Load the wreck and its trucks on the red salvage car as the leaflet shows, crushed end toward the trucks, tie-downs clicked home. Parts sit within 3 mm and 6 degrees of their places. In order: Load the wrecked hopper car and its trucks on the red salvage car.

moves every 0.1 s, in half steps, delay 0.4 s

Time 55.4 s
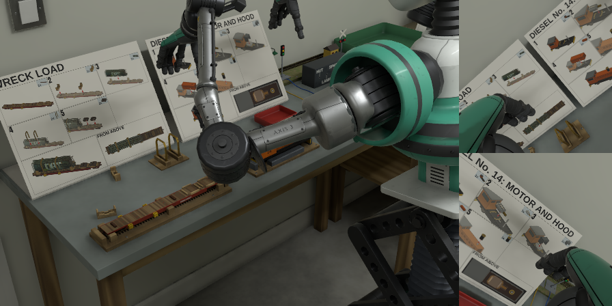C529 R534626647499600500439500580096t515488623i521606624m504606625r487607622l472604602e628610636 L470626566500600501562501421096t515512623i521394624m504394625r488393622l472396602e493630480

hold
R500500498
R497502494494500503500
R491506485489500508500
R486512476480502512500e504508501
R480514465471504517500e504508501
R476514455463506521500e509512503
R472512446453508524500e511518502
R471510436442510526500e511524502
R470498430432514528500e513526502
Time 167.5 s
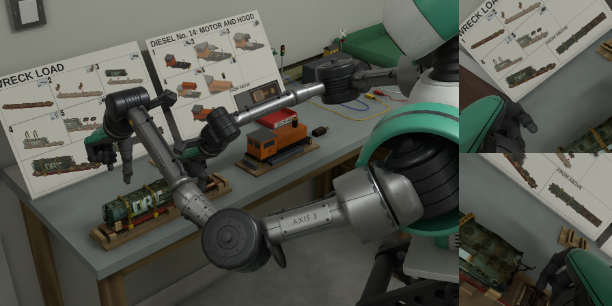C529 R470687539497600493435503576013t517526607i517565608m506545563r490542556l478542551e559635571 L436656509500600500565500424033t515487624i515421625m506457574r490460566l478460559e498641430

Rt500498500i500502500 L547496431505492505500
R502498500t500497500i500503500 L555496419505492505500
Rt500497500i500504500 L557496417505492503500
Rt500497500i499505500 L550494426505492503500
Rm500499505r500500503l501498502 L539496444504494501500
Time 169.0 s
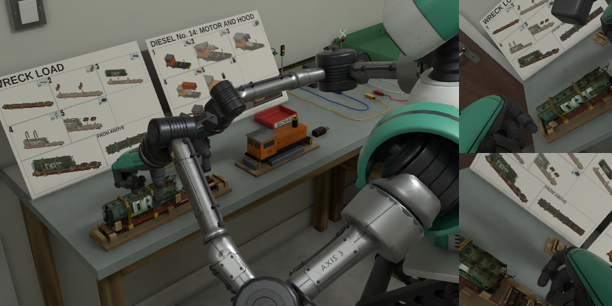C529 R473668535497600494435503576020t516522606i517572608m506543573r490541564l479539558e558628572 L453655484494600506572508431033t515487624i515421625m506457574r490460566l478460559e509649399

R502496498
hold
L500500500
hold
hold
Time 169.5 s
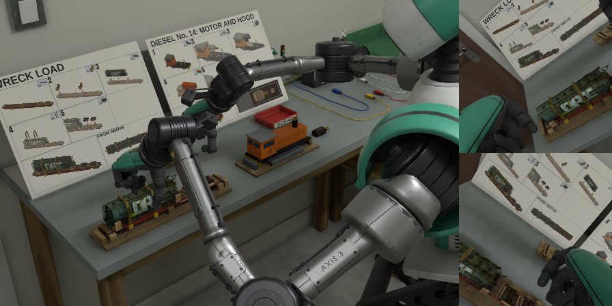C529 R477656531497600493435503576020t516522606i517572608m506544574r490540566l479539559e556622572 L453654484494600506572508431033t515487624i515421625m506457574r490460566l478460559e509649399

hold
hold
hold
hold
hold
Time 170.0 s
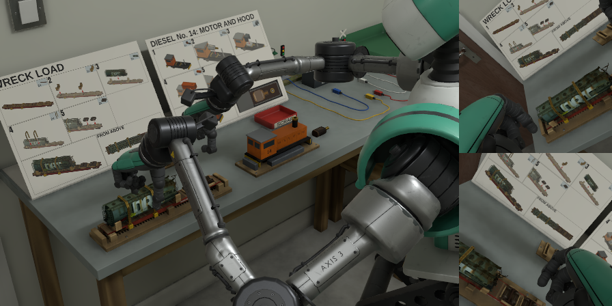C529 R477656531497600493435503576020t516522606i517572608m506544574r490540566l479539559e556622572 L453655484494600506572508431033t515487624i515421625m506457574r490460566l478460559e509650399

hold
hold
hold
hold
hold
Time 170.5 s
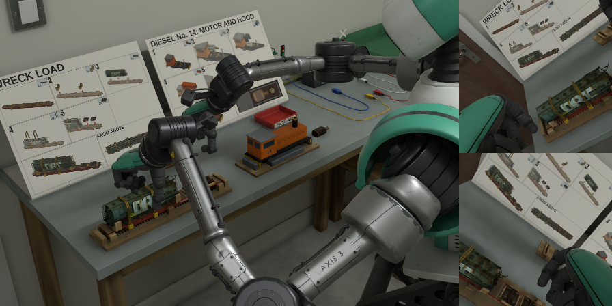C529 R477656531497600493435503576020t516522606i517572608m506544574r490540566l479539559e556622572 L453655484494600506572508431033t515487624i515421625m506457574r490460566l478460559e509650399

done
